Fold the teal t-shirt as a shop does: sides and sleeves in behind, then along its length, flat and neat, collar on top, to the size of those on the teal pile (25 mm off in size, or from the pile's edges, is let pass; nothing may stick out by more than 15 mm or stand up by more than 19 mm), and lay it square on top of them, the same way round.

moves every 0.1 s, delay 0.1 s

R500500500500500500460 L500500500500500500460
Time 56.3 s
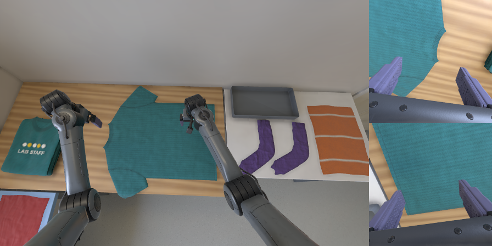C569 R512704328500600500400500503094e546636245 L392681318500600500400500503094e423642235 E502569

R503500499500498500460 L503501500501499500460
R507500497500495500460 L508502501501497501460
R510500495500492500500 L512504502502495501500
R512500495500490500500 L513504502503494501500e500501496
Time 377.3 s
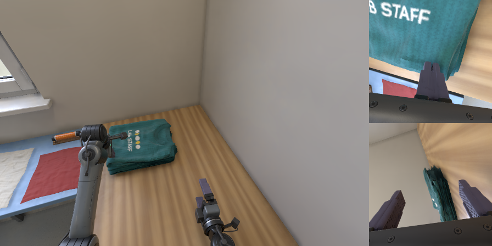C541 R518659332480521596492597477093e583597233 L416661372493595530523531408001e426649275 E536541

L500517497
L500515499
L500512500
L501508500
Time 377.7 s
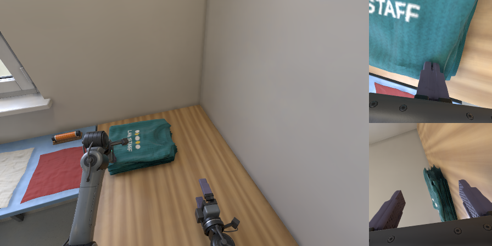C541 R518659332480521596492597477093e583597233 L416667371493595530523531408001e427651272 E536541

hold
L500495500
L500487500
L500481500
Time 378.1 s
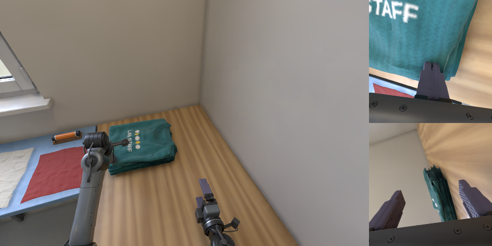C541 R518659332480521596492597477093e583597233 L416666371493595530523531408001e426651272 E536541

L499479502
L495481515
L490485529501500500500
L488492537504500501500
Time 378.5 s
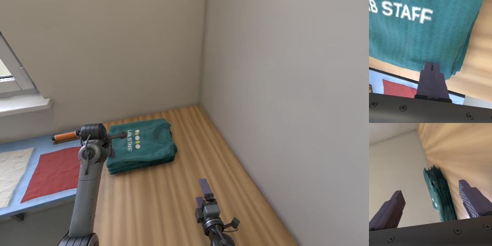C541 R518659332480521596492597477093e583597233 L415658375493595530523531408001e426648277 E536541

L489501536507500502500
L493510523
L497515509
L499515502501500500500
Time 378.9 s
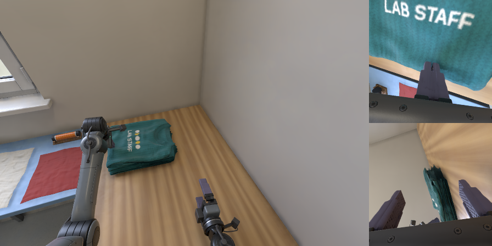C541 R518659332480521596492597477093e583597233 L411660388491593536522537410001e425644285 E536541

L500515499
L500514499
L501512499
L501507499
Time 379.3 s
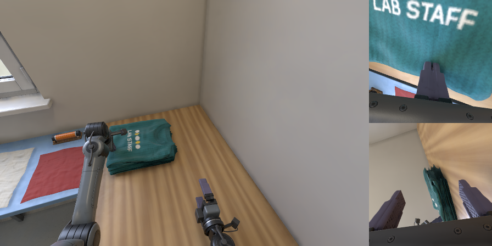C541 R518659332480521596492597477093e583597233 L411666388491593537522538410001e426645283 E536541

hold
L500495500
L500488500
L500483500
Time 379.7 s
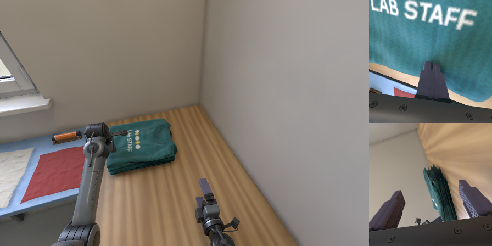C541 R518659332480521596492597477093e583597233 L411664387491593537522538410001e425645283 E536541

L500483500
L500489500
hold
hold
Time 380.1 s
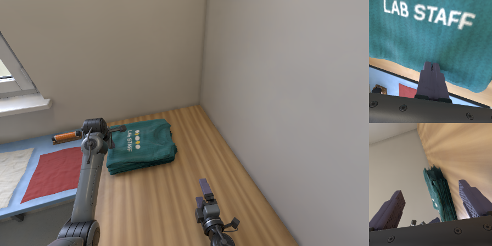C541 R518659332480521596492597477093e583597233 L411660387491593537522538410001e425644284 E536541

hold
hold
L500496506501500500500
L500491511
L500488515502500501500
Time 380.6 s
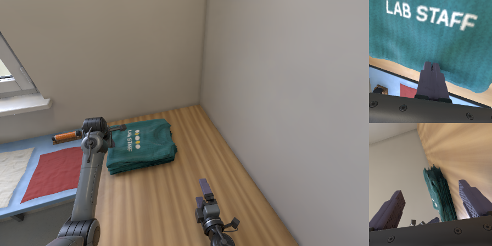C541 R518659332480521596492597477093e583597233 L411658390491592537522538410001e425643286 E536541

L501487518503500501500
L502487520
L504487522502500500500
L505488524503500501500
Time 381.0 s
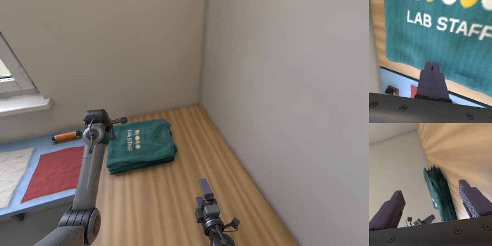C541 R518659332480521596492597477093e583597233 L412653397490591540522541411001e425639291 E536541

L506489524503500501500
L507490523502500500500
L508491523502500500500
L509492522502500501500
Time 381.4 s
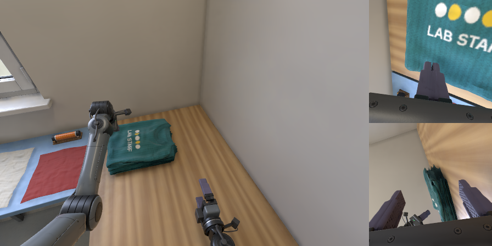C541 R518659332480521596492597477093e583597233 L415648409489590543522545413001e426630300 E536541

L509493520502500501500
L509495517502500500500
L508497514
L504498508
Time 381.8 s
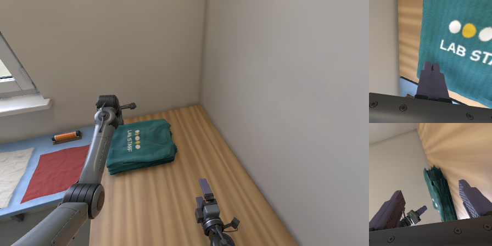C541 R518659332480521596492597477093e583597233 L419646417489588545521547414001e427624306 E536541

hold
hold
hold
hold
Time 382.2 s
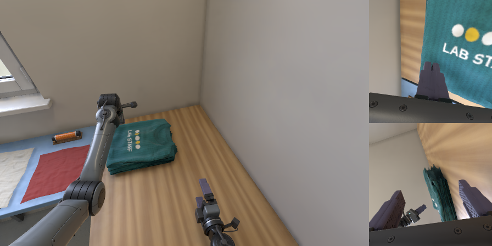C541 R518659332480521596492597477093e583597233 L419645417489588545521547414001e428624306 E536541

hold
L497502504
L494503508
L492503512e495490506
L491504514e494487508
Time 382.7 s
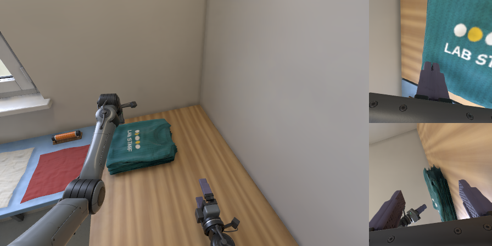C541 R518659332480521596492597477093e583597233 L417646420489588545522547414001e427621308 E536541

L489505515e496484508
L490505514
L492504512
L493503510
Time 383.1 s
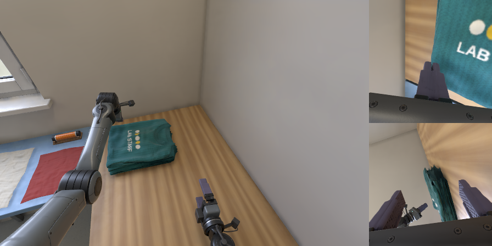C541 R518659332480521596492597477093e583597233 L413649425489588545522547414001e425616311 E536541

L496502506
hold
hold
hold
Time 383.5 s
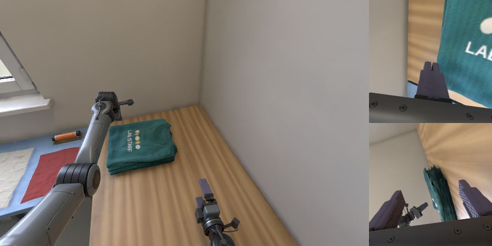C541 R518660332480521596492597477093e583598233 L411649428489588545521547414001e425612313 E536541

hold
L496502499
L492505498
L488508497499499500500
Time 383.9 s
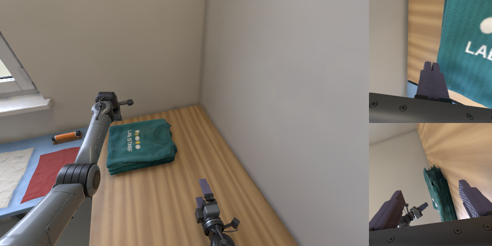C541 R518659332480521596492597477093e583598233 L411650428489588545521547414001e425612313 E536541

L487509497
L487509497499498499500
L487509497
L488508497499499500500
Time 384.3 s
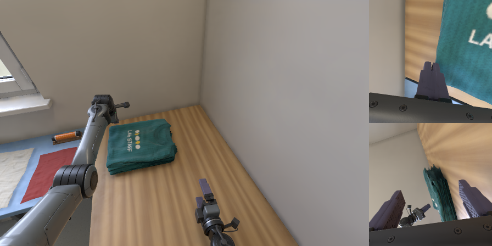C541 R518660332480521596492597477093e583598233 L405654426489589544524545414001e422612313 E536541

L491508497499499500500
L494511498
L497516499
L499520499
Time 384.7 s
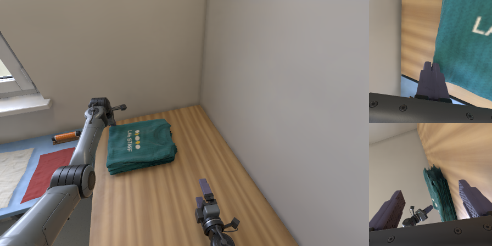C541 R518659332480521596492597477093e583598233 L401658425488590543525544414001e421613312 E536541

L500521499
L501518498
L501513499
L500508500
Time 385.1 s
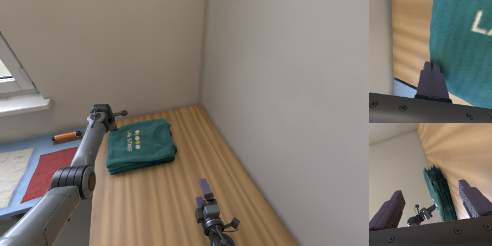C541 R518660332480521596492597477093e583598233 L401666425488590543525544414001e421614312 E536541

L500502500
L500494500
L501487499
L500479500
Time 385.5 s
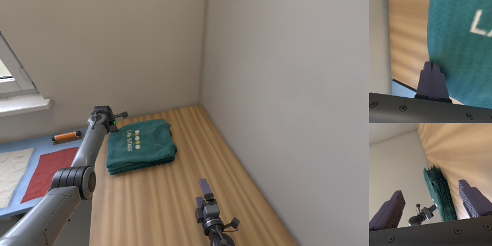C541 R518660332480521596492597477093e583597233 L401666425488590543525544414001e422614312 E536541

L501476500
L507480503
L514488506
L518496507
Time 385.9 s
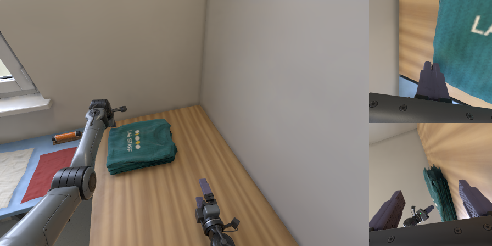C541 R518660332480521596492597477093e583597233 L402658425488590543524545414001e422613312 E536541

L517502507
L510507504
L503512501
L500518499
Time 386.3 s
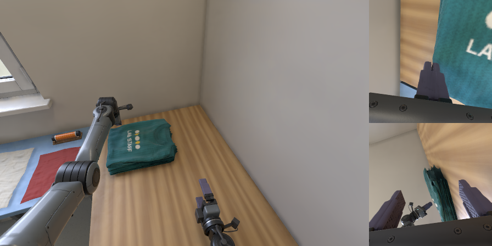C541 R518659332480521596492597477093e583598233 L409659428488590543525544414001e425610314 E536541

L500520499
L501518499
L500513499
L500508499
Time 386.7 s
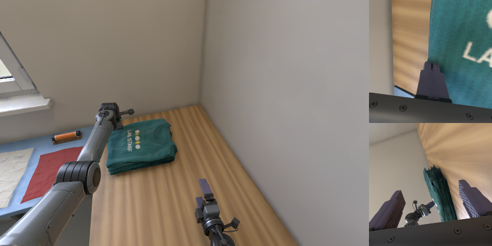C541 R518660332480521596492597477093e583598233 L409667428488590543525544414001e426610314 E536541

L500503500
L500494500
L499486500
L500480499
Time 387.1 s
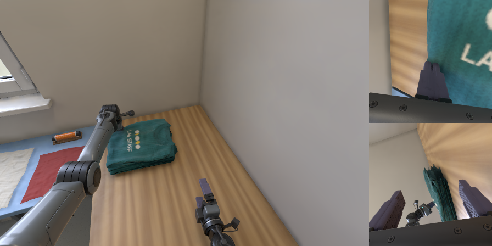C541 R518660332480521596492597477093e583598233 L409667427488590543525545414001e426610314 E536541

L501476500
L508481503
L515488506
L518495506
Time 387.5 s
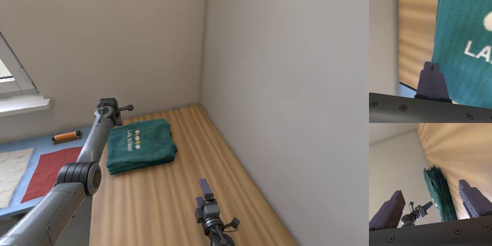C541 R518660332480521596492597477093e583597233 L411657428488590543525544414001e427609315 E536541

L516500505
L510502503
hold
hold
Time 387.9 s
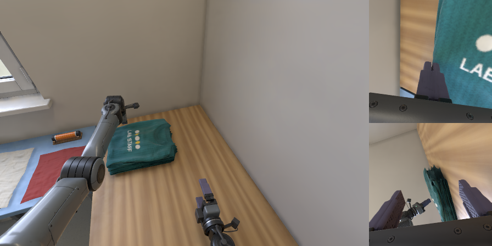C541 R518660332480521596492597477093e583598233 L417657430488590543525544414001e429607316 E536541

hold
L501507501500503500500
L502514502500505500500
L501517501499504500500
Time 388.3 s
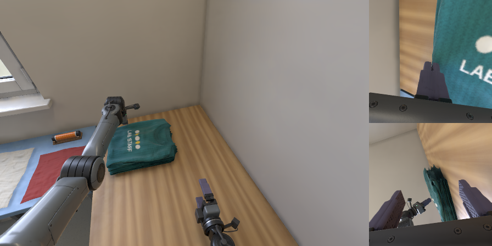C541 R518660332480521596492597477093e583597233 L417660430490590543521544413001e429606316 E536541

L500517500
L500516499
L500513499
L500508499
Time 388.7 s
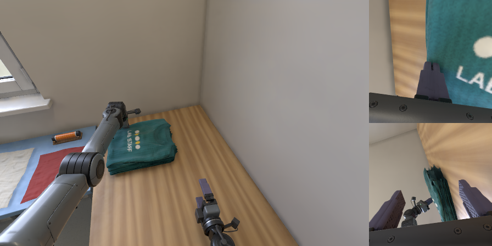C541 R518660332480521596492597477093e583597233 L417667430491590543520544412001e429603318 E536541

L500502500
L500495500
L500487500
L500481499e496511495
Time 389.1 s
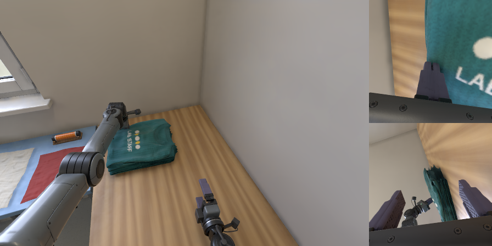C541 R518660332480521596492597477093e583598233 L417665430491590543520544412001e429604317 E536541

L501479500501500500500e496510496
L507483502502500501500
L516489505503500501500
L520496507504500501500
